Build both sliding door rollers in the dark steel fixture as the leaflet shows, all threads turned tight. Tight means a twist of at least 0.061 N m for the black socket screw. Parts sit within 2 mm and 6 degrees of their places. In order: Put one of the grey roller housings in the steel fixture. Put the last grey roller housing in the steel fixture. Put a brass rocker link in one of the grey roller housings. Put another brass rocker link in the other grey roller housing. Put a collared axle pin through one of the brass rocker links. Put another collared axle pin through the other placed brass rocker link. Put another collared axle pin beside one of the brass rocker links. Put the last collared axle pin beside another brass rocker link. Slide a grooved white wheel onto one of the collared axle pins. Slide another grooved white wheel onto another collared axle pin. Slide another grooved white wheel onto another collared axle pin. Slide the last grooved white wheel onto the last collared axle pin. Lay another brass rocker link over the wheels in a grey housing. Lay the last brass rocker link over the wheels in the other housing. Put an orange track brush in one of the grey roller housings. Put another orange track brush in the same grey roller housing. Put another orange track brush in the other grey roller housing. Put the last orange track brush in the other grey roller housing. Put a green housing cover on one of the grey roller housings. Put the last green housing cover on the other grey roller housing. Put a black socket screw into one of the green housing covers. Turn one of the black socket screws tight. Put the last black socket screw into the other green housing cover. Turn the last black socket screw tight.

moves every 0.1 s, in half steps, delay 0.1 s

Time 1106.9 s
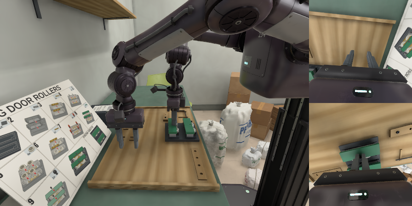C522 R518589405500600500532500595007e537492471 L475585362500600500400500506040e533487323

R503498501501614502500e499502494
R503498501500612500500e499504498
R501498502500612500500e500498496
R501498502500614500500e499504498
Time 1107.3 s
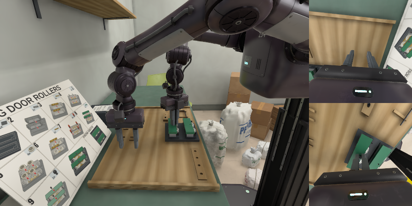C522 R518589405500600500593500536007e537492471 L475585361500600500400500506040e533487323

R503500501500614500500e500498496
R503500501500612500500
R501500502500612500500e499504498
R501500502500614500500e499504498
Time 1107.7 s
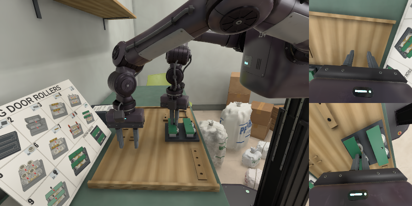C522 R518589405500600500588500452007e537493471 L475585361500600500400500506040e533487323

R501500502500614500500
R501500502500604500510e499514506
R501500502500564500507
R501500502501522502500
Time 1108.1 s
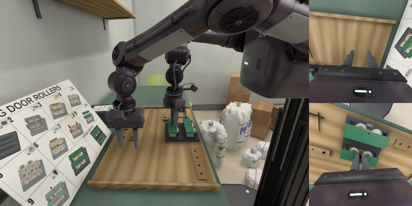C522 R518589405501600500527500404007e537494472 L475585362500600500400500506040e533487323

hold
hold
hold
hold
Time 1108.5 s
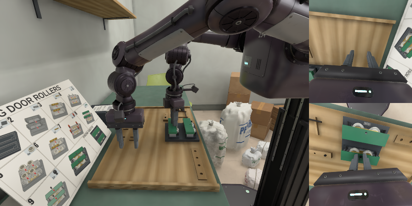C522 R518589405500600500522500403014e537495472 L475585362500600500400500506040e533487323

hold
R503498501
R503498501500492500500
R503498501500452500500
R503498501500408500500e502476492
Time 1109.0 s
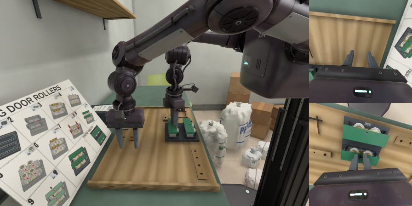C522 R518589405500600500530500405014e537494471 L475585362500600500400500506040e533487323

R503498501500390500500
R503498501500388500500e504470488
R503500501500386500500
R501498502500386500500e505470485
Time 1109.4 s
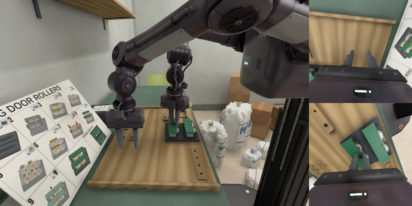C522 R518589405500600500591500458014e538488469 L475585361500600500400500506040e533487323

R501498502500388500500
R503498501500388500500e507470481
R503498501500386500500
R503498501500386500500e509470480
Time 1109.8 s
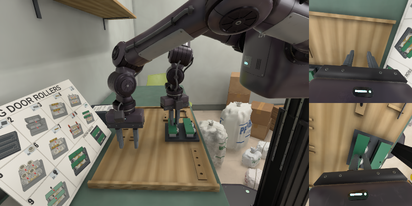C522 R518589405500600501590500543014e539481466 L475585361500600500400500506040e533487323

R503498501499388498500
R501498502500388500500e510470478
R503500501498388501500
R503498501498386501500
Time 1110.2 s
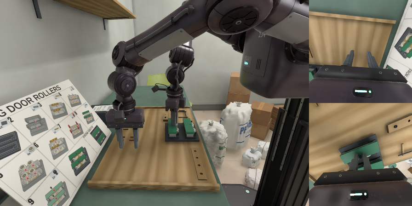C522 R518589405500600500525500597014e542474461 L475585361500600500400500506040e533487323

R501498502500388500500e504490488
R501498502500388500500e499504498
R503498501500386500500e499504498
R502498503500388500500e500498496
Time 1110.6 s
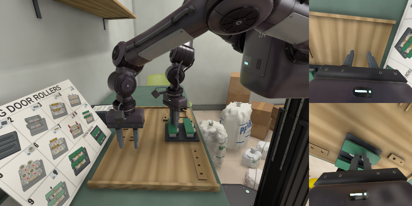C522 R518589405500600500441500581014e543471459 L475585361500600500400500506040e533487323

R501498502500388500500e499502498
R503500501500386500500e497506499
R503500501499386498500e499502498
R503498501499388498500e499500498
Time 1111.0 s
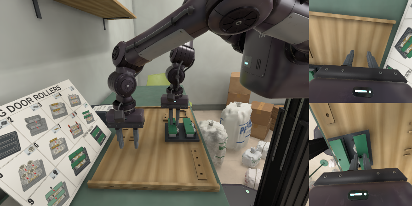C522 R518589405500600500400500507014e543471458 L475585361500600500400500506040e533487323

R503498501498388501500e498504501
R503498501498386501500e501498494
R501498502500386500500
R502498503500396500486
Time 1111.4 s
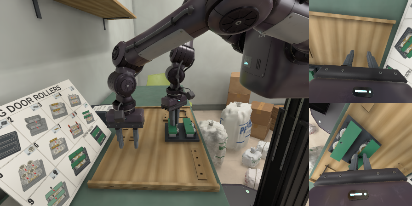C522 R518589405500600500431500428014e544470458 L475585362500600500400500506040e533487323

R503498501500436500500
R503500501500478500500
hold
hold
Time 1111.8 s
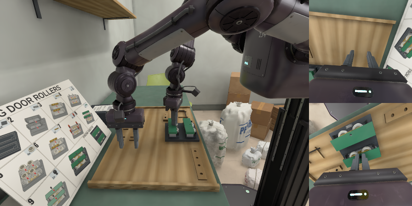C522 R518589405500600500465500406008e546467454 L475585361500600500400500506040e533487323

hold
R501500502500550500500
R501500502500598500500
R501500502500612500500
R501500502500614500500
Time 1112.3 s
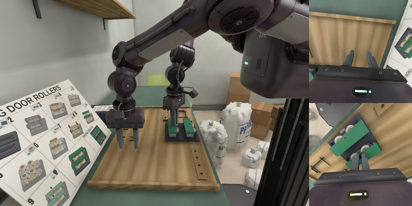C522 R518589405500600500433500426008e544470457 L475585361500600500400500506040e533487323

R501500502501614502500
R501500502501612502500
R501500502500612500500e489530521
R503500501500614500500
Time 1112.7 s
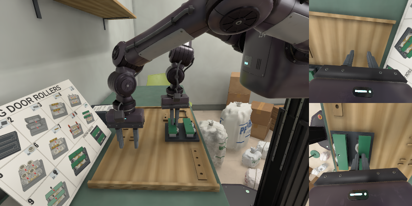C522 R518589405500600500400500504008e541477463 L475585361500600500400500506040e533487323

R503500501500614500500
R503500501500612500500
R503500501500612500500
R503500501501612502500e494528513
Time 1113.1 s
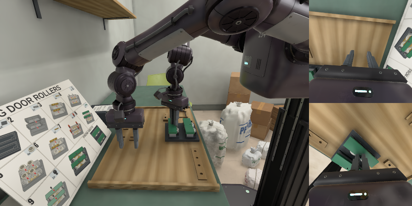C522 R518589405501600500439500579008e539484468 L475585362500600500400500506040e533487323

R503500501501614502500
R503500501500614500500
R503500501500612500500e495526508
R501500502500612500500e499504498
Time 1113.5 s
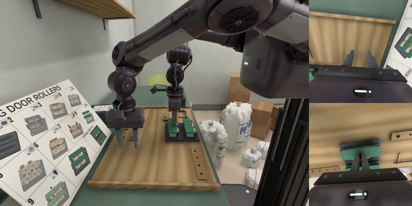C522 R518589405500600500522500598008e538491470 L475585361500600500400500506040e533487323

R501500502500614500500e499504498
R503500501500614500500e500498500
R503500501500612500500
R503500501500612500500e499504498
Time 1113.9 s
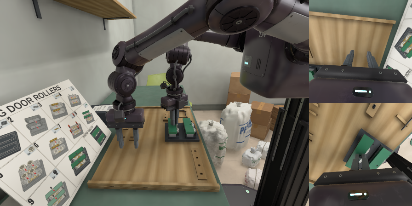C522 R518589405500600500589500546008e538492471 L475585361500600500400500506040e533487323

R503500501500614500500e500498496
R503500501500612500500e500498496
R501500502500612500500e499506498
R501500502500614500500e499502498
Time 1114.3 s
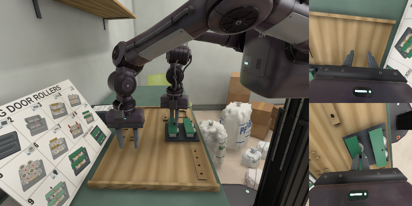C522 R518589405500600500592500462008e537492471 L475585361500600500400500506040e533487323

R501500502500614500500
R503500501500606500510e498520504
R503500501500564500507
R501500502500520500500
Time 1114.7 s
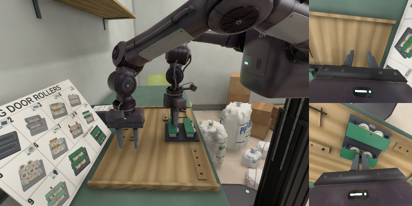C522 R518589405500600500531500405008e537494471 L475585361500600500400500506040e533487323

hold
hold
hold
R503498501
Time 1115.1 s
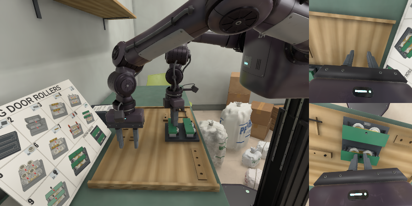C522 R518589406500600500523500403015e537495472 L475585361500600500400500506040e533487323

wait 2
R503498501498452501500
R503498501498404501500e503474489
R503500501500388500500
R503498501500388500500
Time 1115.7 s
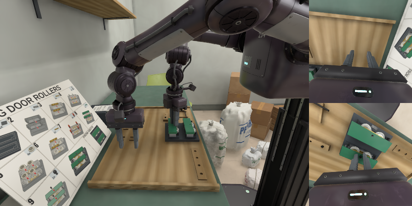C522 R518589405500600500556500417015e538492471 L475585362500600500400500506040e533487323

R501498502500388500500
R501500502500386500500e505470481
R503498501498386501500
R503498501498386501500
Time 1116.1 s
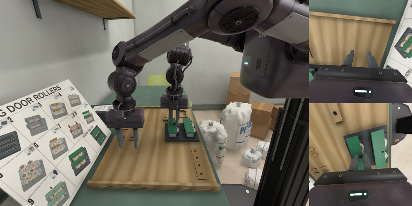C522 R518589405500600500599500490015e538485468 L475585362500600500400500506040e533487323

R503498501500388500500e507470477
R503498501500388500500
R503498501500386500500
R501500502498386501500e510470475
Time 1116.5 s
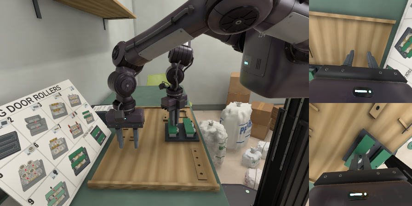C522 R518589405500600500572500570015e540478464 L475585361500600500400500506040e533487323

R501498502498388501500
R501498502500388500500
R503498501500388500500e505490485
R503498501498388501500e500502500
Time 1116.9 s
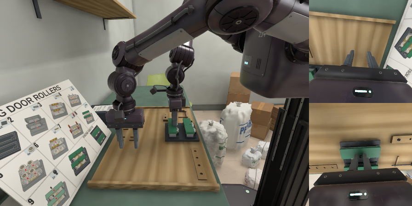C522 R518589405500600500492500600015e543471459 L475585361500600500400500506040e533487323

R503498501498388501500e498506504
R501498502500386500500e499502498
R501498502500386500500e498504497
R503498501500388500500e498504501
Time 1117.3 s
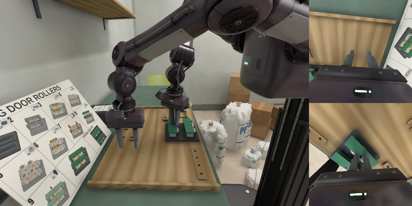C522 R518589405500600500418500558015e543471458 L475585362500600500400500506040e533487323

R503500501500388500500e499502498
R501500502500386500500e499502498
R501498502500386500500e497504502
R503498501500388500500
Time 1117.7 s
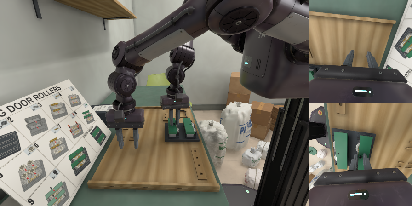C522 R518589405500600500403500474015e543471458 L475585361500600500400500506040e533487323

R503498501500388500500
R504498502500396500486
R504498502500436500500
R501500502499478498500
